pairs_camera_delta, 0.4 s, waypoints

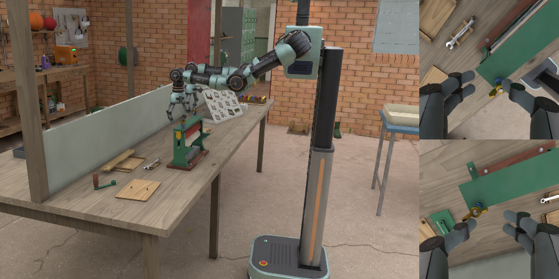R -111 -189 2272, -3 95 30, -57 24 -79, 39, tips 0 -28 146, 12 29 146, -12 29 146. L -165 -107 2010, -2 95 31, 90 -11 42, 40, tips 0 28 145, 12 -29 147, -12 -29 147. Base. Camera 800, 3 -95 -31

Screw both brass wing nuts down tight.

R: position x=+26 y=+5 z=-12 rotation rx=+0.0 ry=-0.8 rz=-0.3 grip=+3 thumb thumb_x=+0 thumb_y=-4 thumb_z=+0 index index_x=+0 index_y=+0 index_z=+0 middle middle_x=+0 middle_y=+0 middle_z=+0 | L: position x=+15 y=+9 z=-23 rotation rx=+0.0 ry=-1.0 rz=-0.4 grip=+3 thumb thumb_x=+0 thumb_y=+3 thumb_z=+0 index index_x=+0 index_y=+0 index_z=+0 middle middle_x=+0 middle_y=-1 middle_z=+0 | base forward=+0 left=+0 turn_left=+0.0
